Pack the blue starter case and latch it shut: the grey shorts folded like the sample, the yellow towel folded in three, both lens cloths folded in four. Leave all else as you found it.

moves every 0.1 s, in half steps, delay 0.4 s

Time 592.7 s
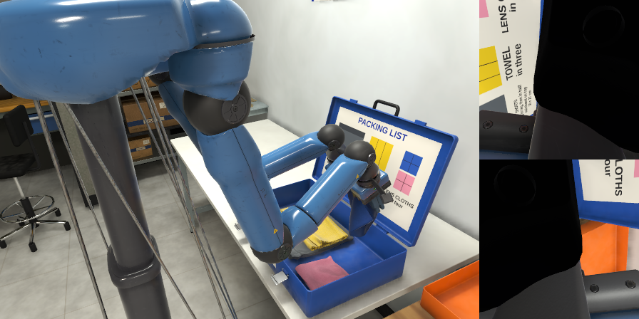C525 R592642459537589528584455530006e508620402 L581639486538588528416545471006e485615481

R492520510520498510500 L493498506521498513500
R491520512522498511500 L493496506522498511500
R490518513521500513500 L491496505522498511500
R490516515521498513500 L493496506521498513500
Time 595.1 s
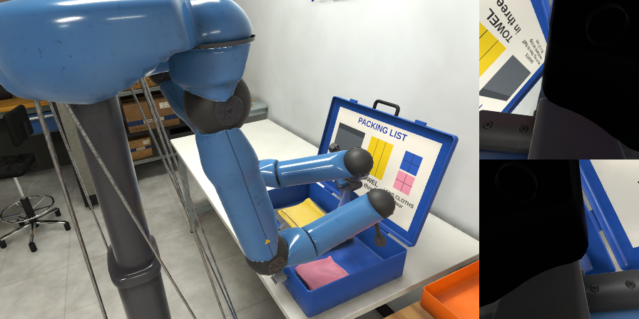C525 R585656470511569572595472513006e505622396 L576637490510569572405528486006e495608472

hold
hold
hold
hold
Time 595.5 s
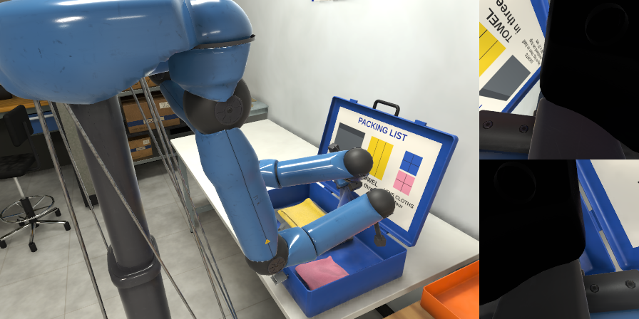C525 R585656470511569572595472513006e505622396 L576637490510569572405528486006e495608472

hold
hold
hold
hold
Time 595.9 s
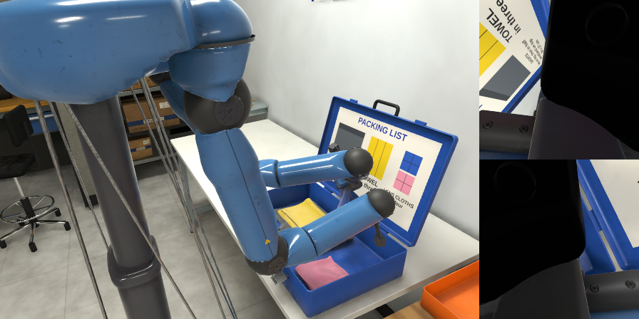C525 R585656470511569572595472513006e505622396 L576637490510569572405528486006e495608472

hold
hold
hold
hold
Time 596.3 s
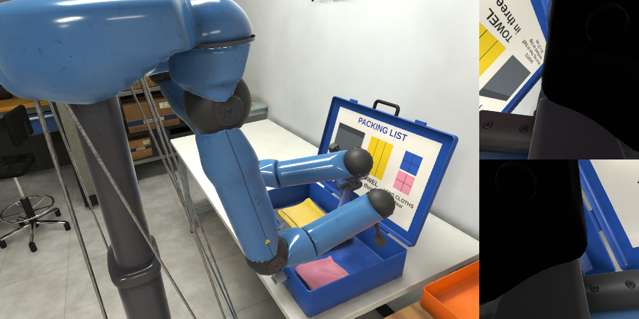C525 R585656470511569572595472512005e505622396 L576637490510569572405528486006e495608472

hold
hold
hold
hold
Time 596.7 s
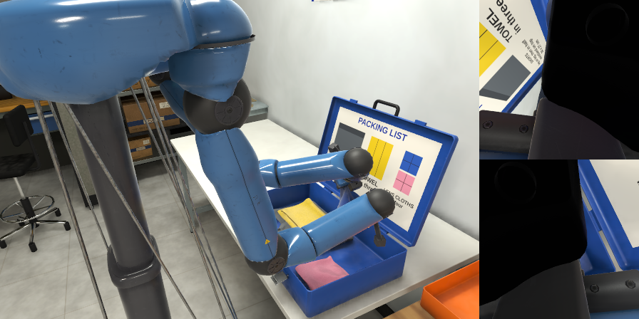C525 R585656470511569572595472513006e505622396 L576637490510569572405528486006e495608472

hold
hold
hold
hold
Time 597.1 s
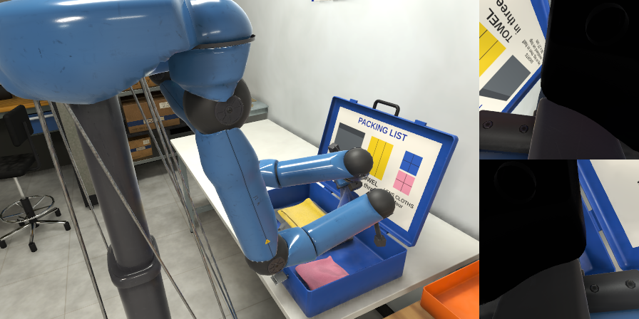C525 R585656470511569572595472513006e505622396 L576637490510569572405528486006e495608472

R502498501500500500500
hold
hold
hold
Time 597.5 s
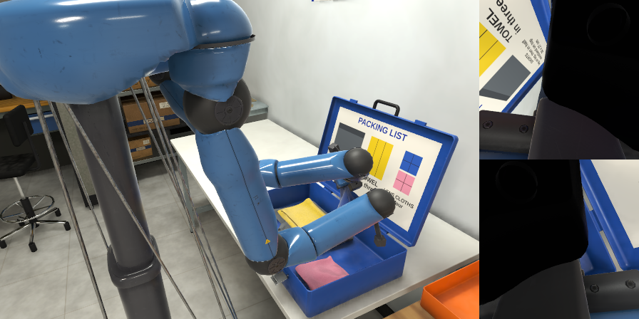C525 R585656470510569572595472513006e505622396 L576637490510569572405528486006e495608472

hold
hold
hold
hold
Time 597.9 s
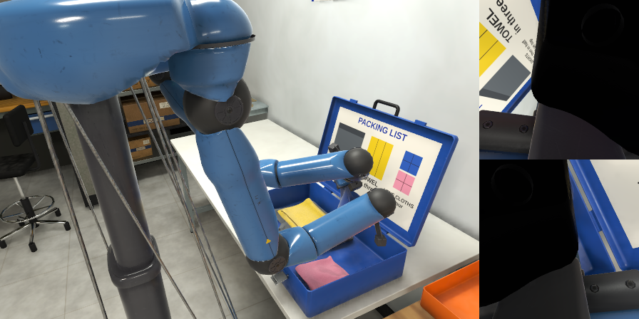C525 R585656470510569572595472513006e506622396 L576637490510569572405528486006e495608472

hold
hold
hold
hold
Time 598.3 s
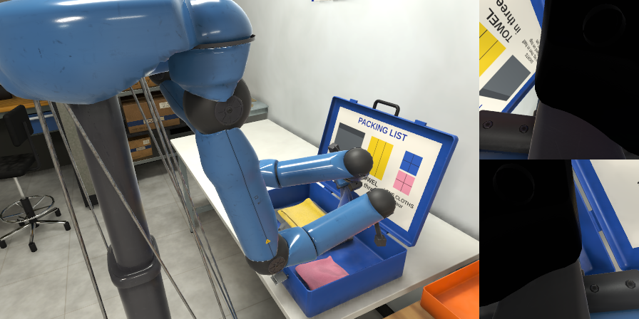C525 R585656470510569572595472513006e505622396 L576637490510569572405528486006e495608472

hold
hold
hold
hold
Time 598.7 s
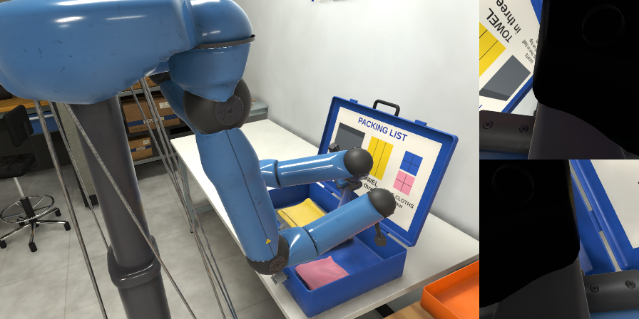C525 R585656470510569572595472513006e506622396 L576637490510569572405528486006e495608472

hold
hold
hold
hold
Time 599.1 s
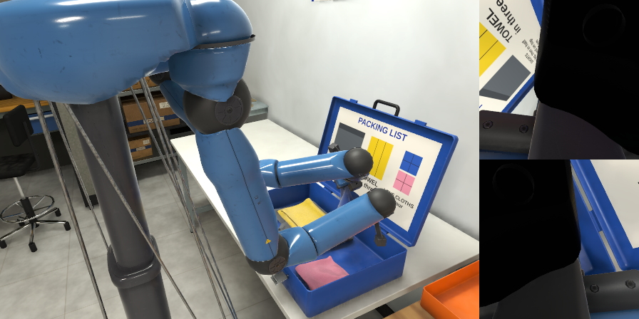C525 R585656470510569572595472513006e506622396 L576637490510569572405528486006e495608472

hold
hold
hold
hold
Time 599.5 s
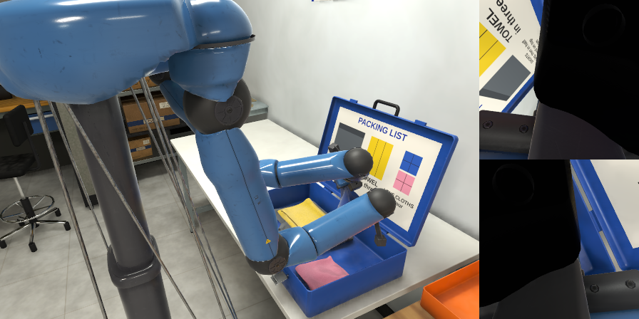C525 R585656470510569572595472513006e506622396 L576637490510569572405528486006e495608472

hold
hold
hold
hold
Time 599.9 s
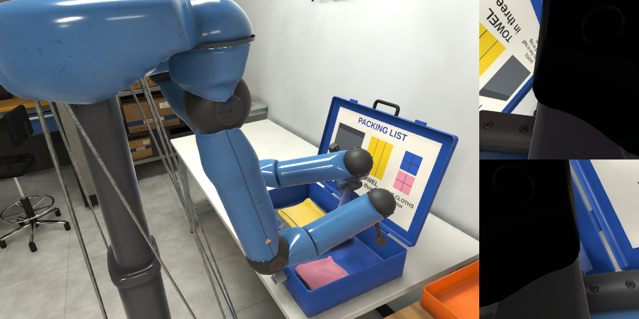C525 R585656470510569572595472513006e506622396 L576637490510569572405528486006e495608472

hold
hold
hold
hold
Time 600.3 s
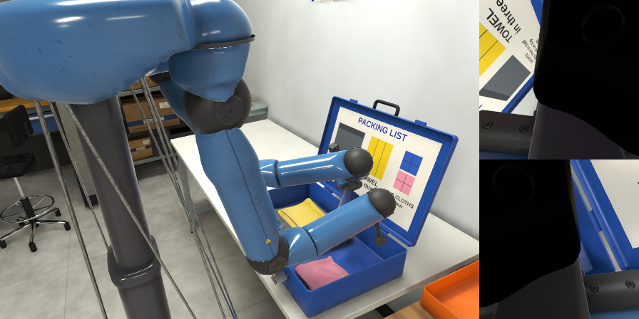C525 R585656470510569572595472513006e506622396 L576637490510569572405528486006e495608472

hold
hold
hold
hold
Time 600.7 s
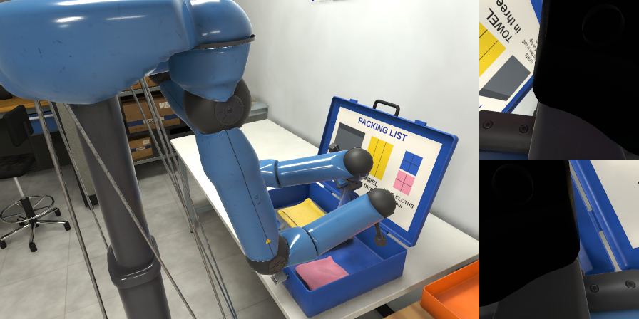C525 R585656470510569572595472513006e506622396 L576637490510569572405528486006e495608472

hold
hold
hold
R502500501500500500510
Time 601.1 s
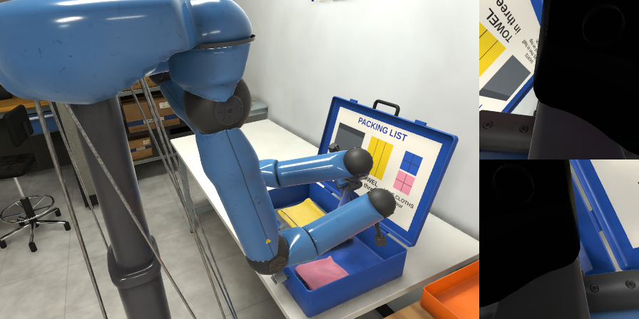C525 R585656470510569572595472513006e506622396 L576637490510569572405528486006e495608472

R504498501500500500513
R503494499
R500492496500498500515
R498488488
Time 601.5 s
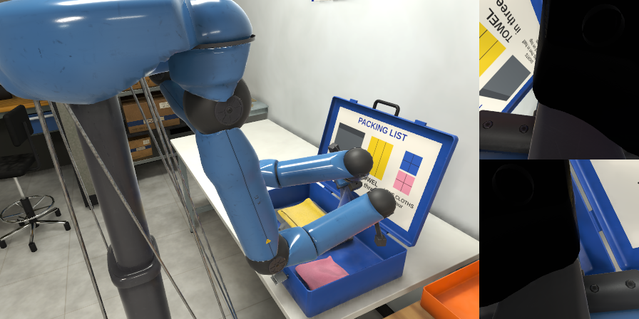C525 R585656470510569572595472513006e506622396 L576637490510569572405528486006e495608472

R496484483500500500509
R493482480
R490482481500500500516
R489488485
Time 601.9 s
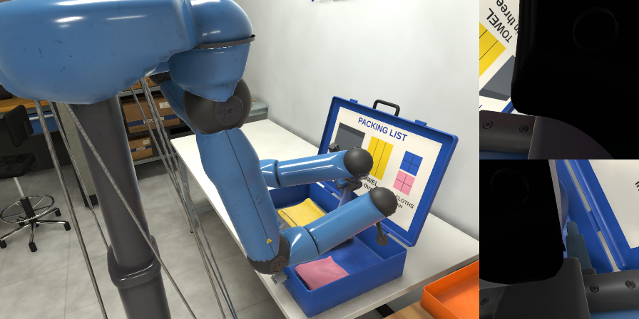C525 R585654469510569572595472514021e506622396 L576637490510569572405528486006e495608472

R488494487500500500516
R490496492
R495496496
hold
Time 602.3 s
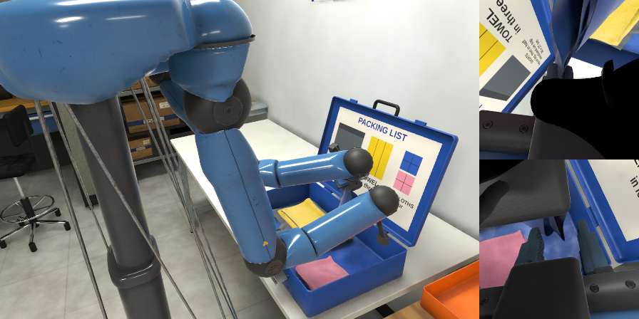C525 R584651465510569572595472514046e504622395 L576637490510569572405528486006e495608472

R498500499
hold
hold
hold
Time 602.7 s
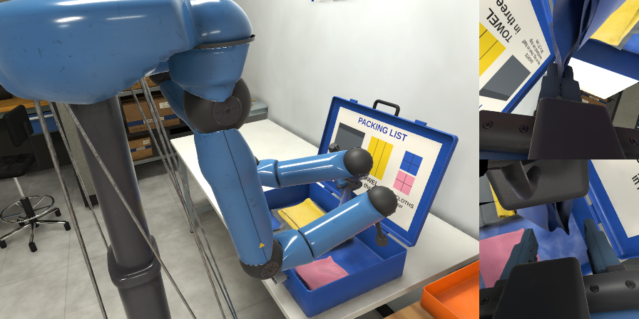C525 R582650463510569572595472514060e502622394 L576637490510569572405528486006e495608472

hold
hold
hold
hold
R500498500
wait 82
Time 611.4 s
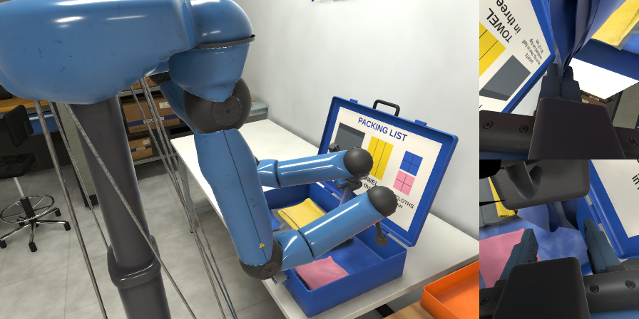C525 R582650463510569572595472514060e502622394 L576637490510569572405528486006e495608472

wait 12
R499500502500500500514
R494502504
R491506507
R491512512
R491518518
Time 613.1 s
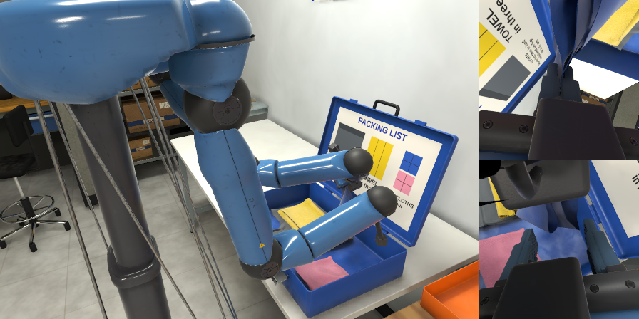C525 R582650463510569572595472514060e502622394 L576637490510569572405528486006e495608472

R493522523
R496524526
R500524526
R501524524
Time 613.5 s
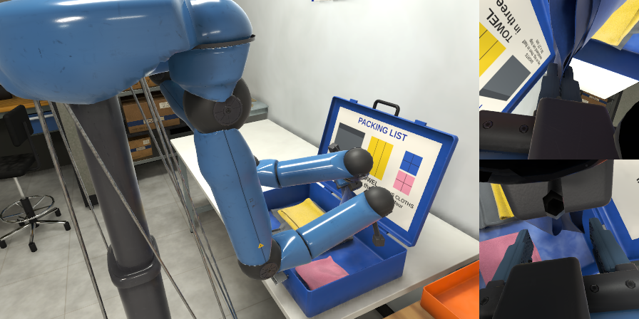C525 R581652466510569572595472514074e501623394 L576637490510569572405528486006e495608472

R501518518500502500500
R502510512
R500504504
hold
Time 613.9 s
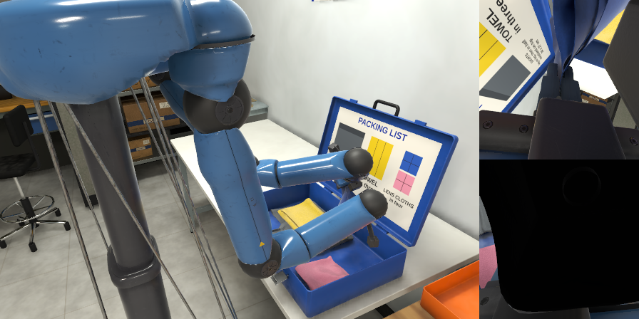C525 R580658471510569572595472514074e502622395 L576637490510569572405528486006e495608472

hold
hold
hold
hold
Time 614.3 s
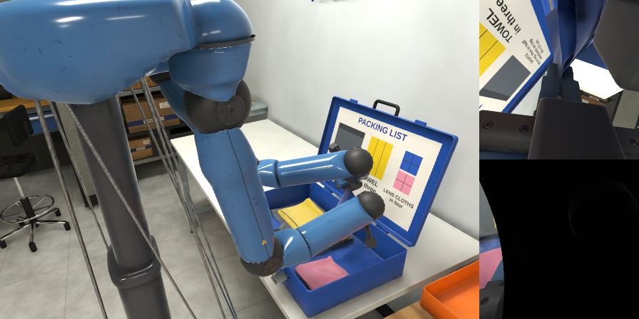C525 R580660474510569572595472513074e502622396 L576637490510569572405528486006e495608472

hold
hold
hold
hold
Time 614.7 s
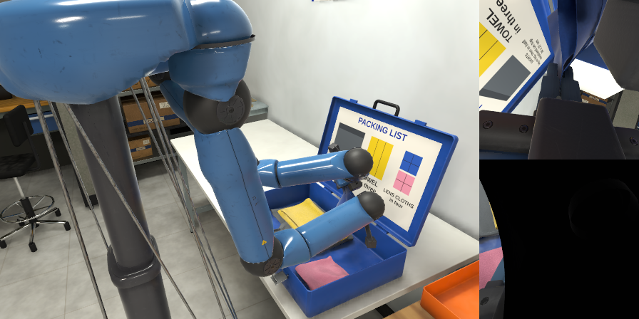C525 R580660473510569572595472513074e502622396 L576637490510569572405528486006e495608472

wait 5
R500500500500500500490
R502500501500498500490
R502500501500498500490
R502500501500500500490
R500500500500500500490
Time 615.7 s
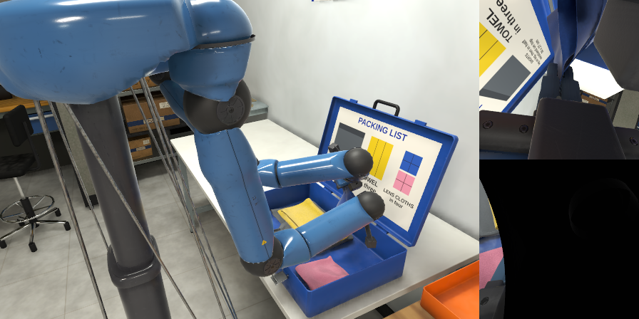C525 R580660473510569572595472513074e502622396 L576637490510569572405528486006e495608472

R500498500500500500491
hold
hold
R498500499
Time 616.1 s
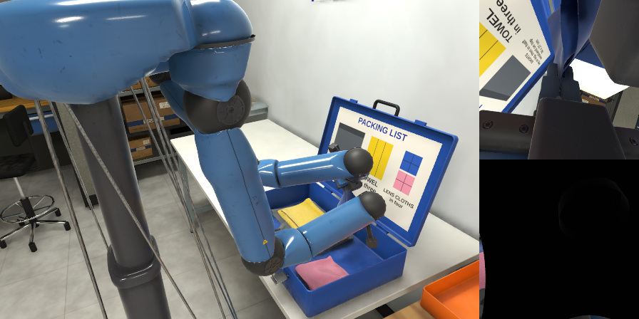C525 R581660474510569572595472514054e503622396 L576637490510569572405528486006e495608472

R498500499500500500490
R500500500
R502500501500500500490
R502500501500500500490
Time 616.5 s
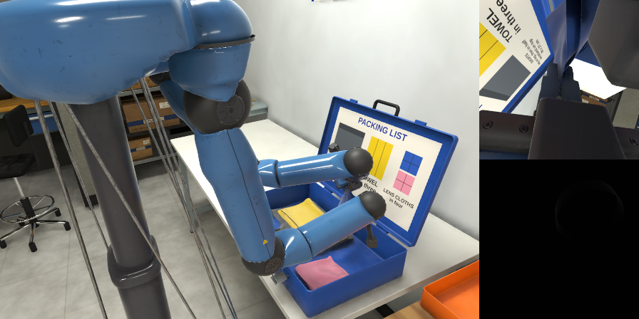C525 R581660473510569572595472514050e503622396 L576637490510569572405528486006e495608472

R502500501500500500497
hold
hold
hold
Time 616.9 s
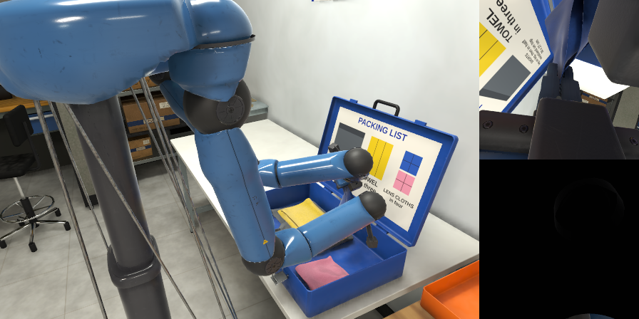C525 R581660474510569572595472514030e503622396 L576637490510569572405528486006e495608472

hold
hold
hold
hold
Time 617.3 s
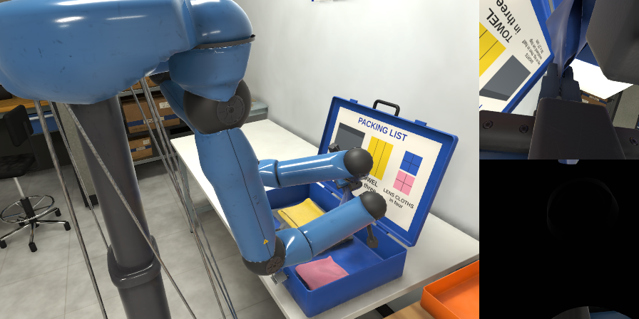C525 R581660474510569572595472514027e503622396 L576637490510569572405528486006e495608472

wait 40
R500498500500500500490
R500498500500500500490
R502498501500500500490
hold
hold
R500500500500500500497
hold
hold
hold
hold
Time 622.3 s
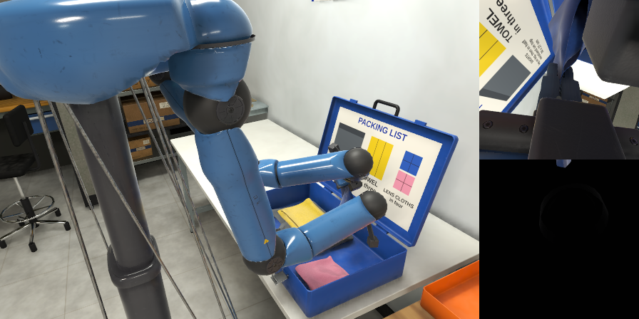C525 R581660474510569572595472514017e504622396 L576637490510569572405528486006e495608472

R500500500500500500493
R500498500500500500493
hold
hold
R500500500
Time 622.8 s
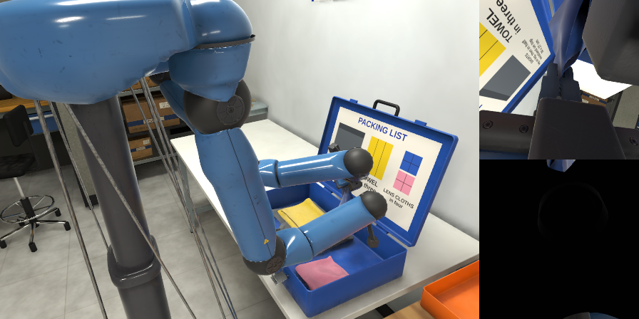C525 R582660474510569572595472514009e504622396 L576637490510569572405528486006e495608472

hold
hold
hold
hold
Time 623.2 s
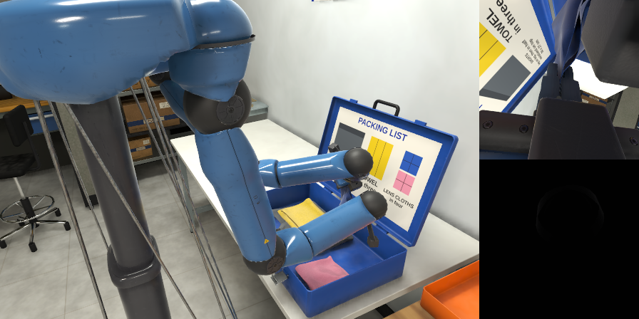C525 R582660474510569572595472514008e504622396 L576637490510569572405528486006e495608472

hold
hold
hold
hold
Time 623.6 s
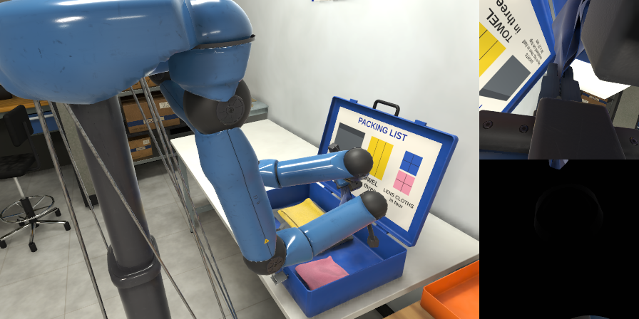C525 R582660474510569572595472514008e504622397 L576637490510569572405528486006e495608472

hold
hold
hold
hold
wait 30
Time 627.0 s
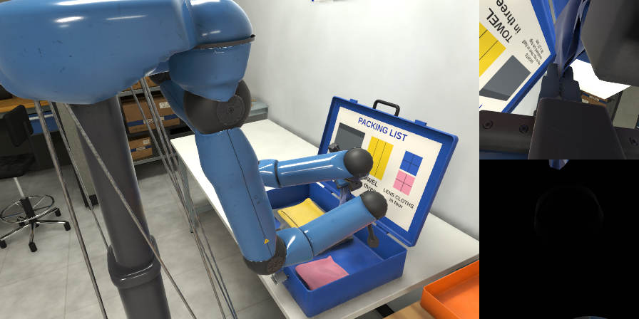C525 R582660474510569572595472514008e504622397 L576637490510569572405528486006e495608472

hold
hold
hold
hold
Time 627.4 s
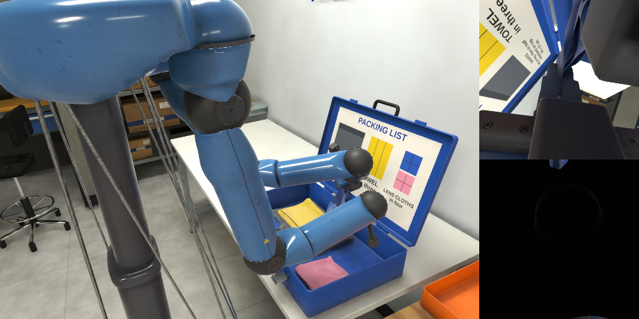C525 R582660474510569572595472514008e504622397 L576637490510569572405528486006e495608472

hold
hold
hold
hold
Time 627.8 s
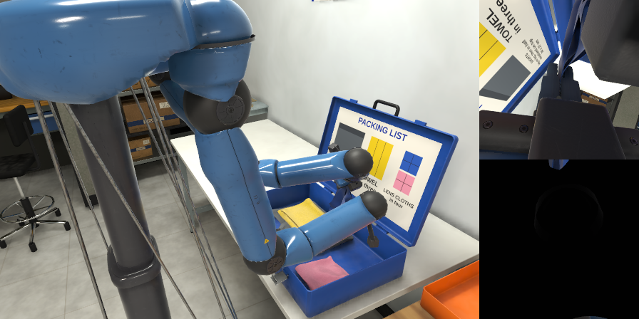C525 R582660474510569572595472514008e504622397 L576637490510569572405528486006e495608472

hold
hold
hold
hold
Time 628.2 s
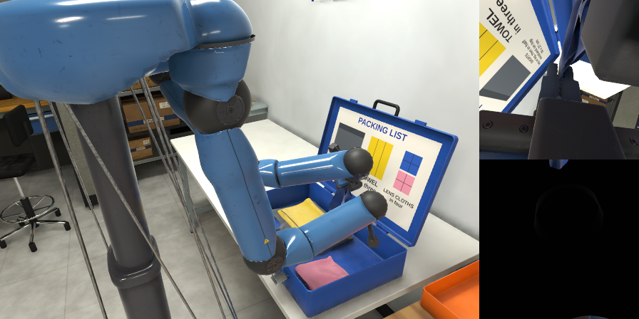C525 R582660474510569572595472514008e504622397 L576637490510569572405528486006e495608472

hold
hold
hold
hold
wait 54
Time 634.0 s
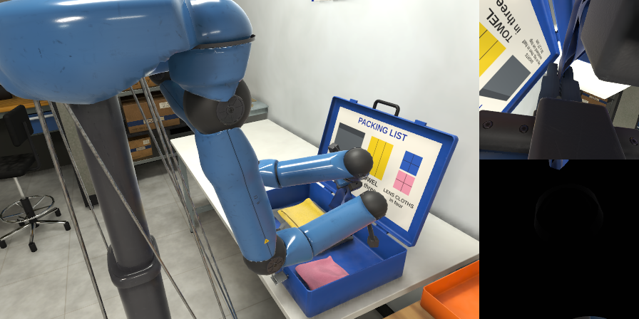C525 R582660474510569572595472514008e504622397 L576637490510569572405528486006e495608472

hold
hold
hold
hold
hold
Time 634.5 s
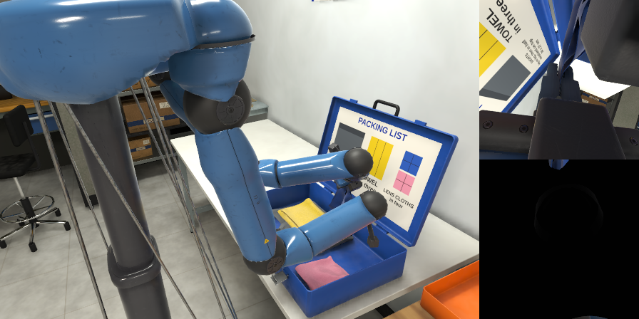C525 R582660474510569572595472514008e504622397 L576637490510569572405528486006e495608472

hold
hold
hold
hold
